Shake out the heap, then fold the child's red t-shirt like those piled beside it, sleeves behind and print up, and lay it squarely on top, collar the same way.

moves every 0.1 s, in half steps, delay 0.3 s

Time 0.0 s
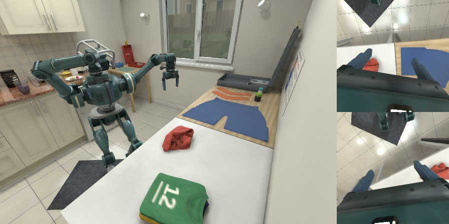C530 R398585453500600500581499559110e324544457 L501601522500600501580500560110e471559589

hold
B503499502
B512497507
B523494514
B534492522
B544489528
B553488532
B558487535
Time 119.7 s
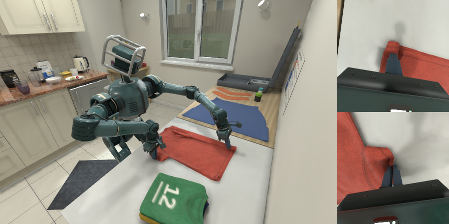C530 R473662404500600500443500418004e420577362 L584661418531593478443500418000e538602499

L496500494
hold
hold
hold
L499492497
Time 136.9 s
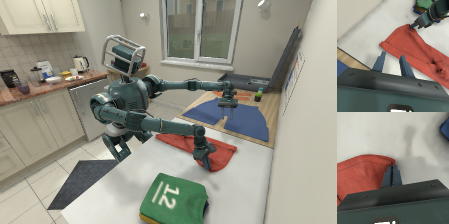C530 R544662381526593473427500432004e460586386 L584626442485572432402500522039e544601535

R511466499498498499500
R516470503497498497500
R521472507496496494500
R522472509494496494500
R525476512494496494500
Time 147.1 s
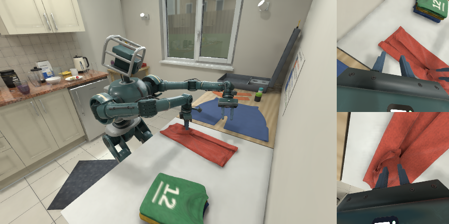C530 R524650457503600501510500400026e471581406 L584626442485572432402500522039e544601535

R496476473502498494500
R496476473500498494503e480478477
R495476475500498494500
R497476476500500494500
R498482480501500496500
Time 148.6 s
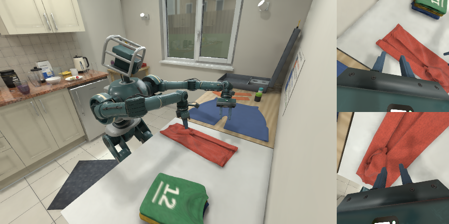C530 R521639446514599503516500401037e461572393 L581627444484574434403501525039e544601537

R479508508501484496500 L445514535509512497500e492492539
R477508507501482496500 L445514535509510497500
R477506507501482496500 L445512535509510499500
R479506508501484496504 L445512535509512499500
R479506508501484496500 L447512535509512497500
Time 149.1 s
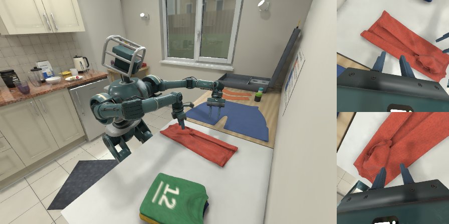C530 R515640448518598507532501405039e458573388 L566630454480579442406502535039e541601549

R477506507501484498500 L447514535509512497500
R477508507503484499500 L445514535509512499500
R479508508503482497500 L445516533507512498500
R480510510501482496500 L447518534508512496500
R481512513501484496503 L450522532508512496500
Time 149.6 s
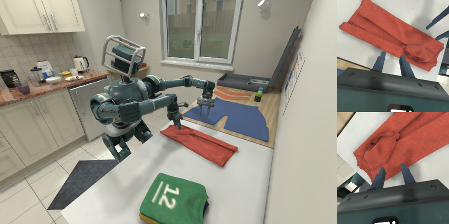C530 R509642450520598510546500411043e456574385 L551634463477584451410501544039e538601559

R483514513501482498500 L449528528507510498500
R486516512501482498500 L450532526507510498500
R487518515503482499500 L452534527508510496500
R487518515503482499500 L452534525506510496500
R487518515503482499500e504506501 L455536523506512496500
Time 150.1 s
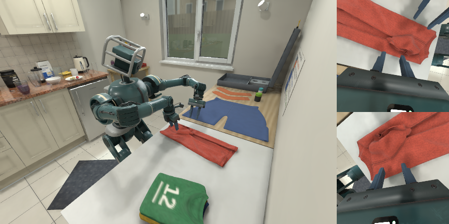C530 R504645453520597515561500421046e454576382 L536640471475588460415500553039e534601566

R487522515501482498500 L455538521505512497500
R490528512501486498500 L463542518505508497500
R491534508502490501500 L472544514
R494534504 L483540507502502501500
R499528502500498500500 L493532502
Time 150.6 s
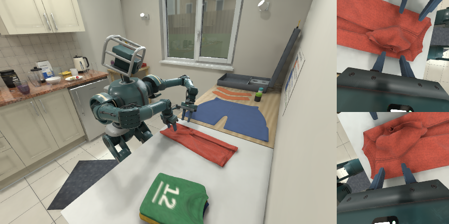C530 R500651457519596520573500432046e455579382 L523650478475591467421501562039e531602571

R500516500 L501518498
R500506500
hold
hold
L500502500
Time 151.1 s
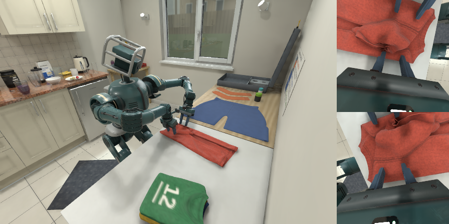C530 R499658458518596521576500435046e457584382 L520658479474591468422500563039e530605572

L500506500
L500508500
L500508500
L500510500
L500510500
L500508500
L500508500
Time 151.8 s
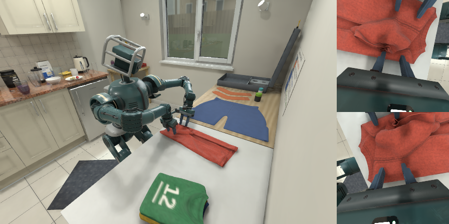C530 R499658458518596521576500435046e457584382 L520659479474591468422500563039e530605571

L500510500
L499510502
L500500500
L500500500
hold
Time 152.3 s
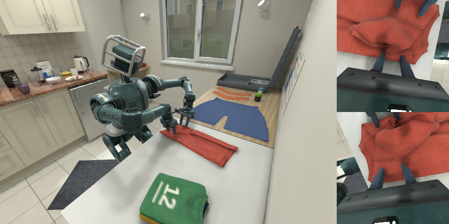C530 R499658458518596521576500435046e457584382 L520662479474591468422500563039e530606571

hold
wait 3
R500502500
R500504500
R500506500
R500508500
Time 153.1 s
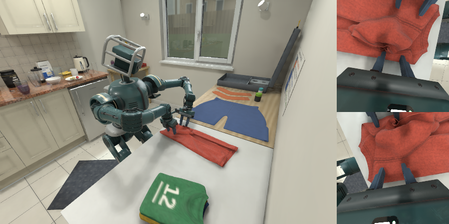C530 R499658458518596521576500435046e457584382 L520662479474591468422500563039e530606571

R500508500
R500506500
R500506500
R500506500
R502506501
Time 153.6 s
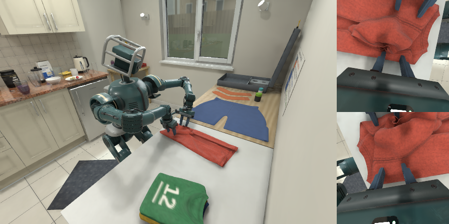C530 R499660458518596521576500435046e457585382 L520662479474591468422500563039e530606571

R502508501500500500497
R500508500
R500506500
R500500500500500500509 L500500500
hold
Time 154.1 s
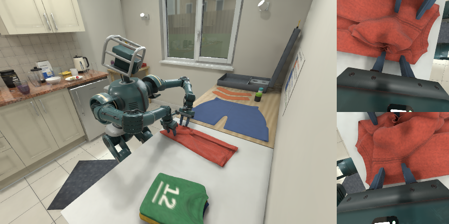C530 R500661458518596521576500435046e458586383 L520662479474591468422500563039e530606571

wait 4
L500502500
L500504500
hold
hold
R499500497
R496500494
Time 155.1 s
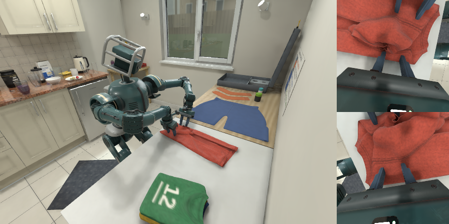C530 R499661458518596521576500435045e458586383 L520662479474591468422500563039e530606571

R494500492
R492500491
R492500491
R492502491
R491502489
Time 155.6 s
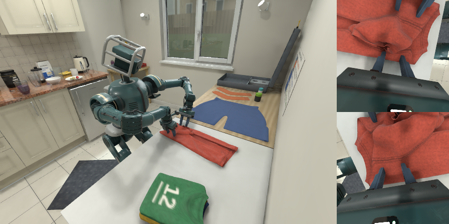C530 R498661457518596521576500435045e457586382 L520662479474591468422500563039e530606571

R491500489
R491500489
R491500489
R492500491
R492500491
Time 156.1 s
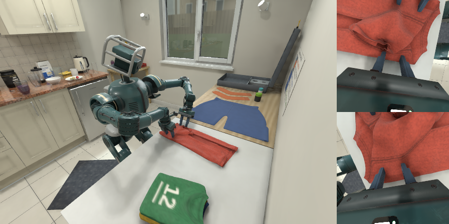C530 R496661454518596521576500435045e454586379 L520662479474591468422500563039e530606571

R494500492
R496500494
hold
hold
hold
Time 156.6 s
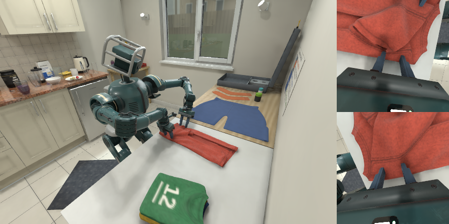C530 R494661452518596521576500435045e452586377 L520662479474591468422500563039e530606571

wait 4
R500502500 L500504500
R500504500 L500506500
R496504499 L496506501
R494502500 L491504501
R489502501500498500500 L486504504500498500500
R485502501500496500500 L482506505500496500500
R483502501 L482506505
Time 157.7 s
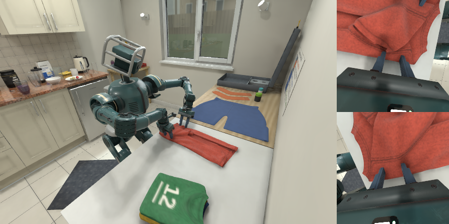C530 R493662451518596521576500435045e451586376 L520662479474591468422500563038e530606572

R485502501499498502500 L482504505500498500500
R487502500499498502500 L484506505
R491502501500498500500 L488506505500498500500
R496502501 L493506502
hold
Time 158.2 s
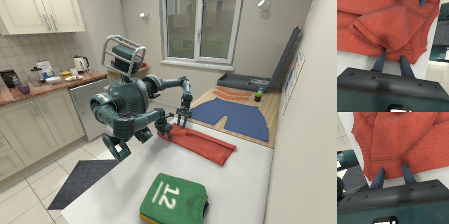C530 R490662452517596522577500436045e450586376 L516662480475591467421500561038e529606573

hold
R491502501499498502500 L489506503499500502500
R485502501 L482506505499498504500
R483502501499496502500 L479506506497496503500
R483502501 L479506506497498503500
R483502501500498500500 L479506506497498503500
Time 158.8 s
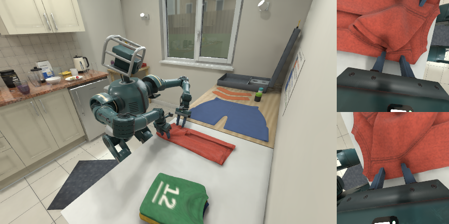C530 R488662452517596522578500437045e450586375 L514662480475591467420500560038e529606574

R485502501500498500500 L480506504497498503500
R485502501500496500500 L480506504497496503500
R485502501 L479506506497496503500
R483502501 L479506506497498503500
R483502501499498502500 L480506504495498503500
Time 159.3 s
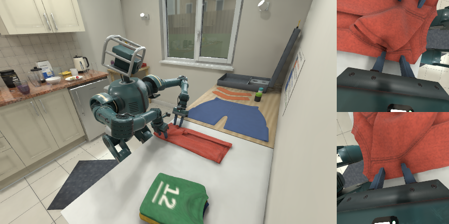C530 R484662452517596522579500439045e448585374 L509662481473589463419500558038e527605577

R485502501499496502500 L482506505495498503500
R485502501e498492499 L479506506497498503500
R485502501500498500500 L479506506497498503500
R485502501500496500500 L482506505497498503500
L489506503
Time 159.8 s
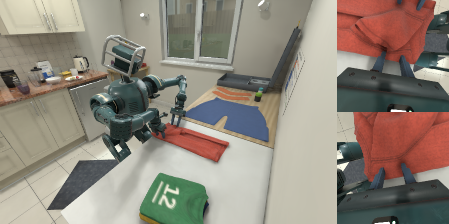C530 R480662453516596523581500442045e447585373 L504661482472587458417500556038e524604580

L493506502499498502500
L497506501
hold
R498502499
hold
